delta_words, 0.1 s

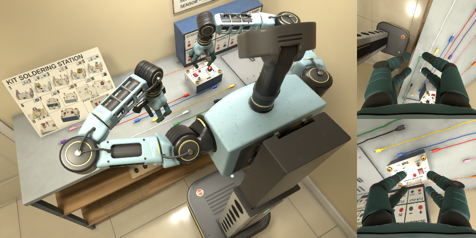R 67 766 805, -3 99 14, -98 0 -21, 40, tips 19 -28 131, 19 28 131, -19 28 131, -19 -28 131. L -118 743 506, 0 100 0, -72 0 70, 21, tips 18 18 131, 19 -19 131, -19 -19 131, -19 19 131. Base. Camera 963, -4 84 54, 100 5 0

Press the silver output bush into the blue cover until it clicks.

done
